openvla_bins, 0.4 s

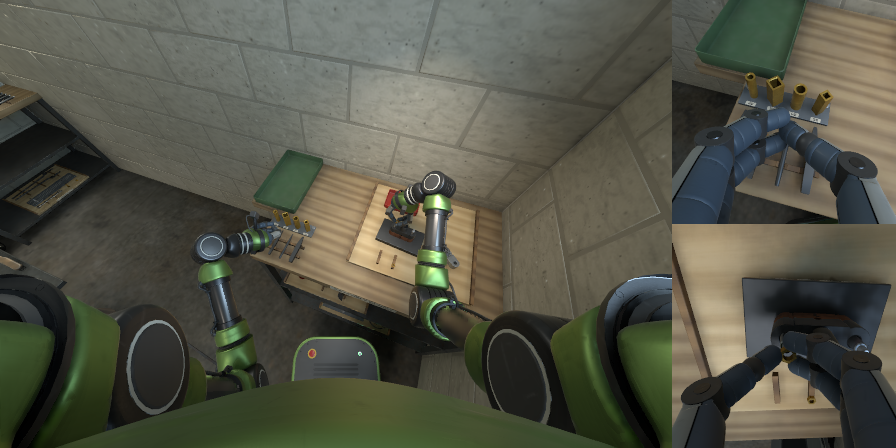R 235 -14 863, 0 53 85, 95 28 -17, 2, tips 0 -10 145, 12 8 146, -12 10 147. L -220 13 770, 14 -27 95, 98 15 -10, 0, tips 0 5 145, 12 -4 146, -12 -4 146. Base. Head 0 58. Camera 848, 0 -53 -85

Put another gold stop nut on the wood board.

110 152 106 128 150 163 0 128 128 128 128 128 128 128 128 128 128 128 128 128 128 128 1 128 128 128 128 128 128 128 128 128 128 128 128 128 128
